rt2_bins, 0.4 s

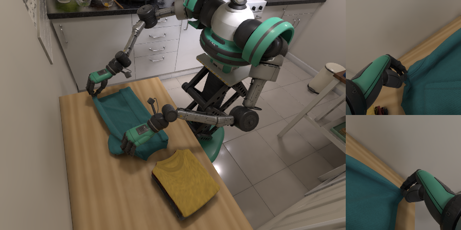R 653 -190 840, 39 4 -92, 92 2 39, 0, tips 12 47 121, 17 59 126, 4 56 126, -12 50 122, -27 51 110. L 638 159 836, 34 -1 -94, -94 5 -34, 0, tips 16 -46 121, 21 -59 126, 4 -56 124, -12 -51 122, -28 -54 110. Base. Camera 749 517 1485, -43 -49 -76, -82 56 11

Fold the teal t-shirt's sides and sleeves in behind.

0 121 128 131 128 119 128 255 128 128 128 128 128 128 128 128 128 128 128 128 128 128 128 121 128 131 127 117 136 255 128 128 128 128 128 128 128 128 128 128 128 128 128 128 128 128 128 128
